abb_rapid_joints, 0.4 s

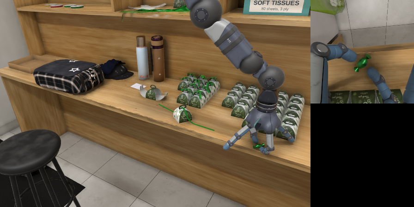R joints -6 15 41 0 -56 -123, 322 37 4, 0 0 -100, -64 77 0, 31, tips 0 -23 133, 114 0 129, 0 23 132, -114 0 129. Torso joints 572. Base. Camera 418 -697 547, -50 72 -47, 84 55 -5
MoveAbsJ [-6.3,15.1,41.3,-0.4,-56.3,-123.0], vmax, fine, tool0;
g_MoveTo 30.6;
Set_thumb [0.0,-23.5,132.7];
Set_index [114.1,0.0,129.3];
Set_middle [0.0,23.1,132.2];
Set_ring [-114.1,0.0,129.3];
Set_torso [571.6];
Set_base [0.0,0.0,0.0];

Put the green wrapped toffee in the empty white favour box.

MoveAbsJ [-6.4,16.8,36.3,-0.4,-53.1,-123.0], vmax, fine, tool0;
g_MoveTo 28.0;
Set_thumb [0.0,-22.5,131.0];
Set_index [112.7,0.0,130.6];
Set_middle [0.3,19.9,130.5];
Set_ring [-112.7,0.0,130.7];
